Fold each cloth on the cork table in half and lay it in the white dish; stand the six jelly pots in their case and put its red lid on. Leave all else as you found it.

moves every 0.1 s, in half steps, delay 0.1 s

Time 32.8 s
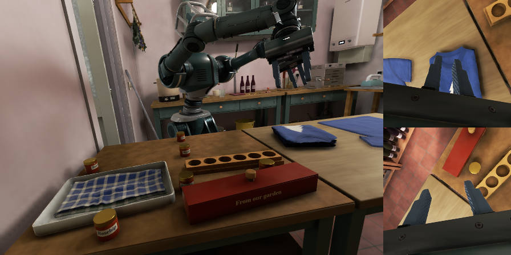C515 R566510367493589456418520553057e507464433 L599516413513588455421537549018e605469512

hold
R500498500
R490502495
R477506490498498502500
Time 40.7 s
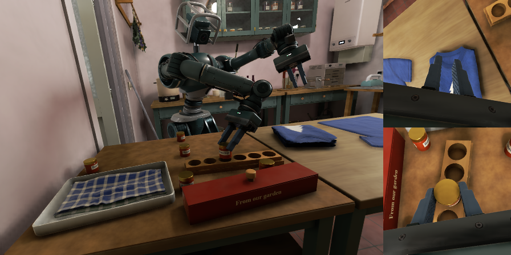C515 R522557382438574473459500591039e491489422 L599515413513588455421537549018e605469512

R496522500
R498528500
R500530500
R500522500
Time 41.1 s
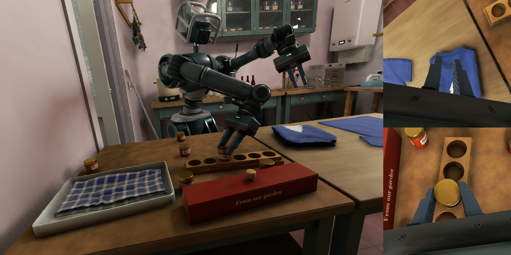C515 R521561382438574473459500591039e491492422 L599515413513588455421537549018e605469512

R500510500500500500518
hold
R500502500
hold
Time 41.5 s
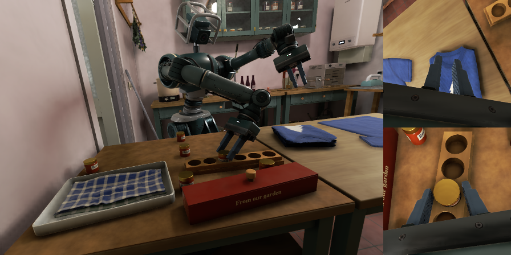C515 R521564382438574473459500591053e492493423 L599515413513588455421537549018e605469512

hold
R500492500
R500480502
R495466510500502500500
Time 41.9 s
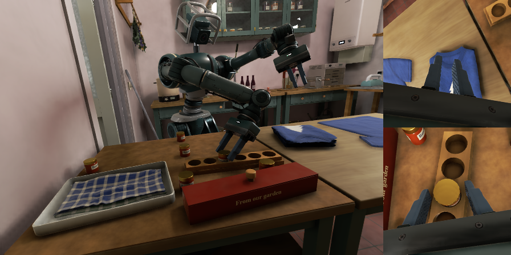C515 R521564382438574473459500591057e492493423 L599515413513588455421537549018e605469512

R488460521500506498500
R474466544500512496500
R462480567501518494500
R452492582503522492500
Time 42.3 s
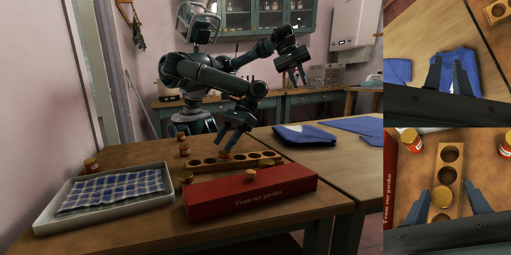C515 R518556386438575475463500593057e486488421 L599515413513588455421537549018e605469512

R448498590503524492500e436480494
R445502593501524492500e440476496
R445504595501524492500e434482500
R445504595503524490500
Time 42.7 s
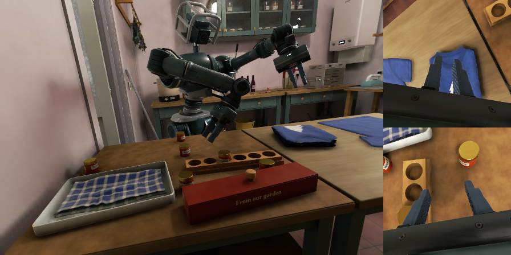C515 R508555405440579485478502598057e472484420 L599515413513588455421537549018e605469512

R445504595503524490500
R447500596503526492500
R447504596503526492500
R447504594503524492500
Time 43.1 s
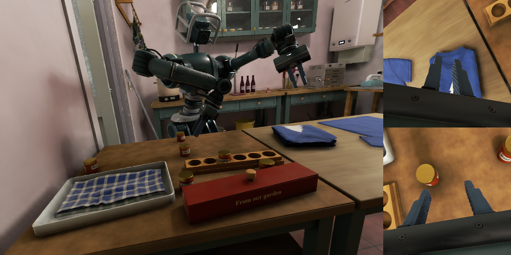C515 R497556425444583496495502600057e458484421 L599515413513588455421537549018e605469512

R447502594503524492500
R449502592501524492500e442502517
R452502586501522492500
R464502567503516494500
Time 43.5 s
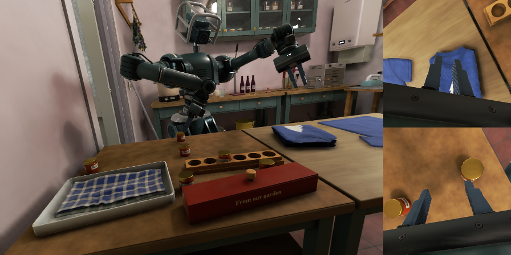C515 R486556444449586505512501599057e445486424 L599515413513588455421537549018e605469512

R474502546502512496500
R488500523
hold
hold
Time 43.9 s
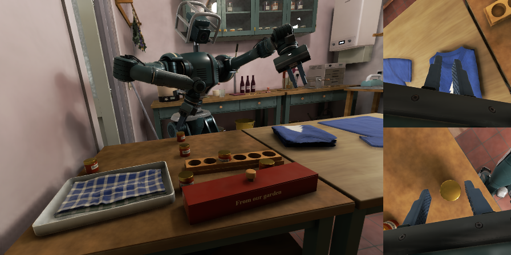C515 R480556455453588510521500598057e438487427 L599515413513588455421537549018e605468512

hold
R500510500
R498520500
R498536500
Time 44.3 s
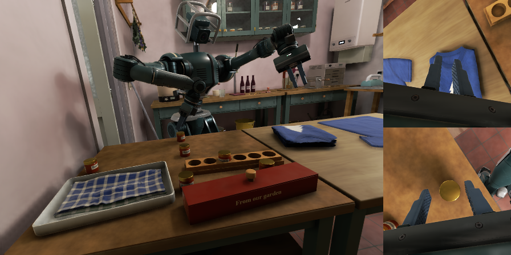C515 R480557455453588510521500598057e438487426 L599515413513588455421537549018e605468512

R498544502500500498500
R500538502
R500526500
R500512500
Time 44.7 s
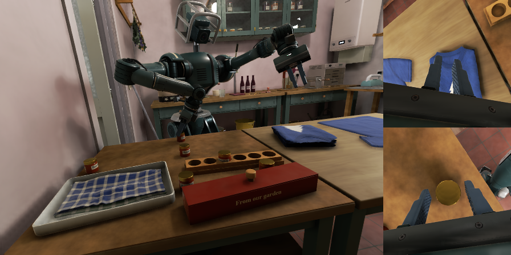C515 R480565455453588511521499598057e440490426 L599515413513588455421537549018e605468512

hold
hold
R500500500500500500460
R500500500500500500460
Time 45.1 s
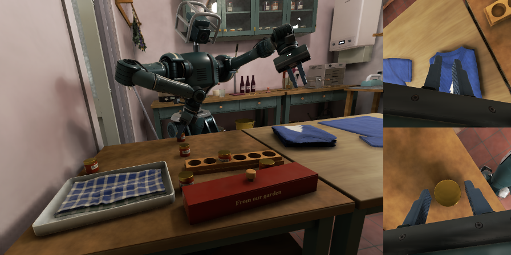C515 R480566455454588511521499598057e440491426 L599515413513588455421537549018e605468512

R500500500500500500460
R500500500500500500460
R500500500500500500490
R500500500500500500490
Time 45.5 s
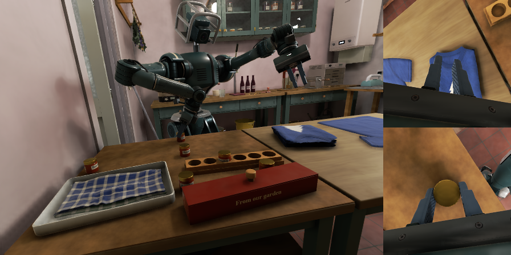C515 R480566455454588511521499598039e440491426 L599515413513588455421537549018e605468512

R500498498500500500490
R502488496
R505472488
R513452471
R518436453
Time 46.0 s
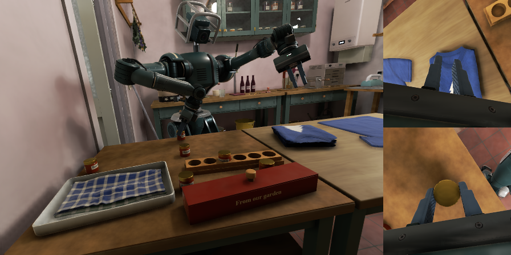C515 R481562453454588511521499598039e439490426 L599515413513588455421537549018e605468512

R526438434
R531452421e514472495
R537472407
R541488401
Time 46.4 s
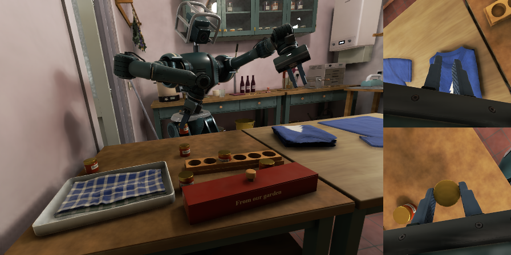C515 R486551439454588511521499598039e439485426 L599515413513588455421537549018e605469512

R542496397
R542500397
R542502397
R542502397
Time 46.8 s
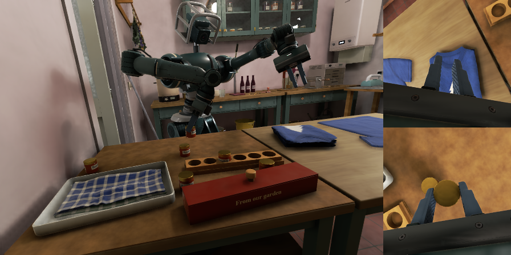C515 R495550417453588511521499598039e448483423 L599515413513588455421537549018e605469512

R540502397e563496488
R540502395
R540502397
R539508405
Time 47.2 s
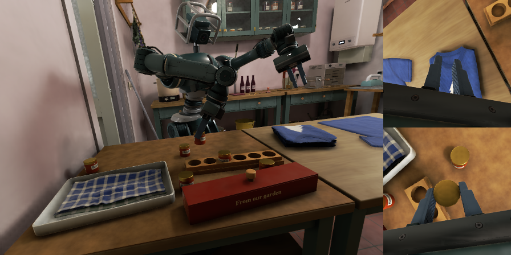C515 R503550396453588511521499598039e461483420 L599515413513588455421537549018e605469512

R531520425
R521530448
R509532473
R503530490
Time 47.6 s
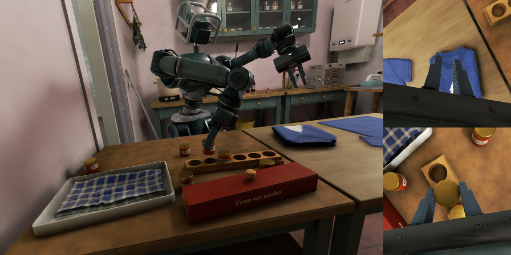C515 R509554381453588511521499598039e476487420 L599515413513588455421537549018e605469512

R500518498
hold
hold
R500504500
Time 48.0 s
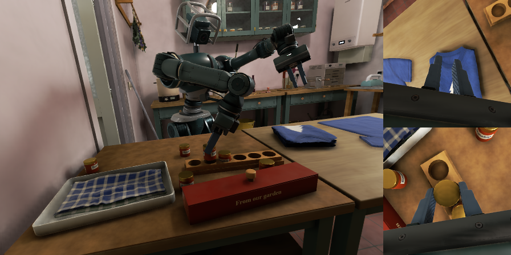C515 R509557381453588510521500598039e478489420 L599515413513588455421537549018e605469512

R500510500
R502520500
R502526500
R500528500
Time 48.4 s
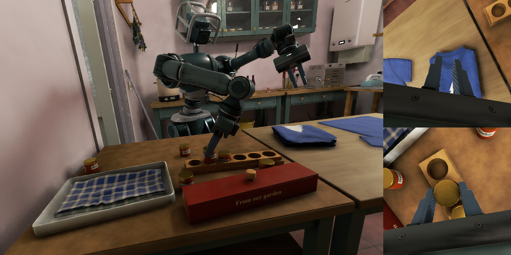C515 R509560381453588510521499598039e479490420 L599515413513588455421537549018e605469512

R498526498
R500516498
R500506500498500500518
R500502500
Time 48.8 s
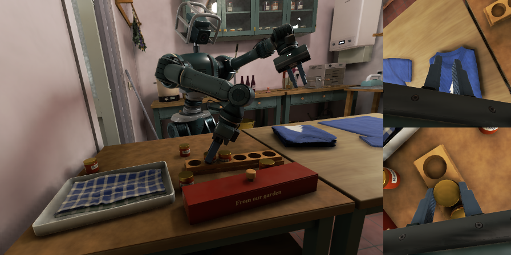C515 R509564381453588510521500598039e480492420 L599515413513588455421537549018e605469512

hold
hold
R500498500
R500492500
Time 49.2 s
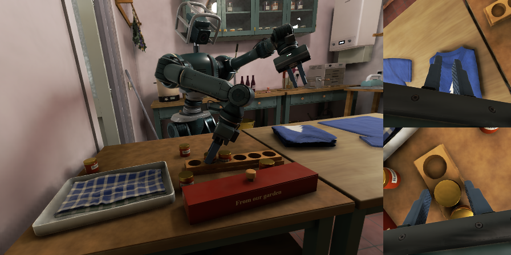C515 R509564381453588510521500598057e480492420 L599515413513588455421537549018e605469512

R500482502
R493468509500500496500
R486460521501500494500
R470468541499500490500
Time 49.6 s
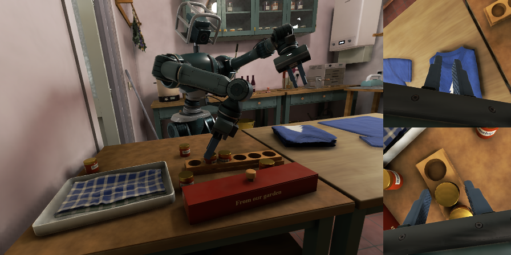C515 R508560382455589510521500598057e477490420 L599515413513588455421537549018e605469512

R454484560497500486500
R443494573495502484500
R440500581498502482500e381490523
R442502581498500482500e382496533
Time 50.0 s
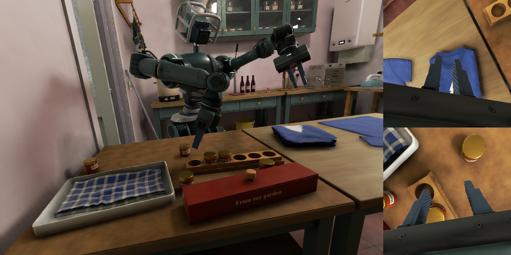C515 R499556395464593507521500598057e456486421 L599515413513588455421537549018e605469512

R445504577497500484500e396500539
R456502560499500486500
R470502539499500490500
R486500519
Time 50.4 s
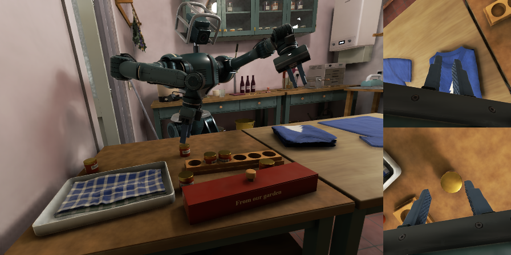C515 R488557410475597506521500598057e435486428 L599515413513588455421537549018e605469512

R495500508
hold
hold
R500510498
R500520498
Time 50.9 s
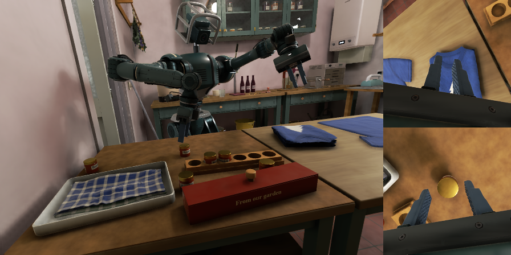C515 R487557412476597505521500598057e431486430 L599515413513588455421537549018e605469512

R500536498
R500544500502500500500
R500540500
R500526500
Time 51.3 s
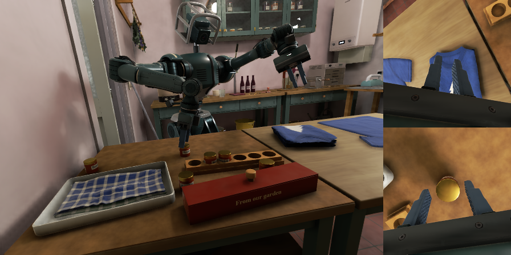C515 R487563411476597506521499598057e433488429 L599515413513588455421537549018e605469512

R500512500
hold
hold
R500500500500500500460
R500500500500502500460
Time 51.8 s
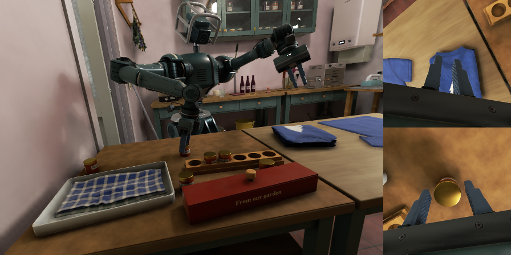C515 R487567411476597506521499598057e434488429 L599515413513588455421537549018e605469512

R500500500500502500460
R500500500500500500460
R500500500500498500490
R500500500500500500490
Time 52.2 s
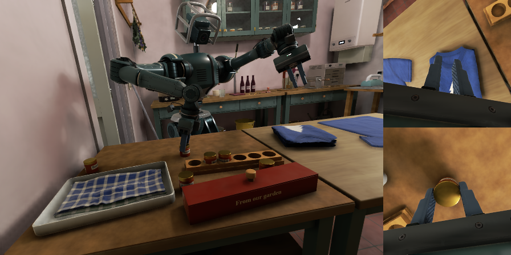C515 R487567411476597506522499598039e434488429 L599515413513588455421537549018e605469512

R500498498500500500490
R504488496
R511472495
R527452486
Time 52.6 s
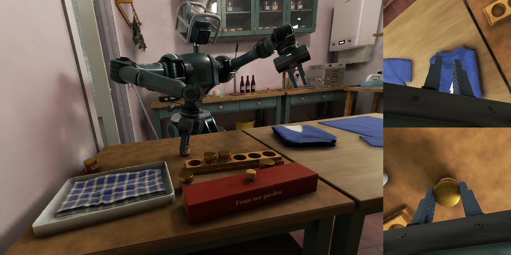C515 R488566411476597506521499598039e434488429 L599515413513588455421537549018e605469512

R542438476
R561438466
R574450459
R583470451e587482472
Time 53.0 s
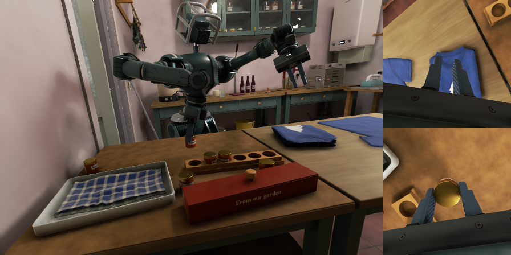C515 R496555406476597506521499598039e440485426 L599515413513588455421537549018e605469512

R589488448e599486475
R591498446
R593500446498500500500
R593500448
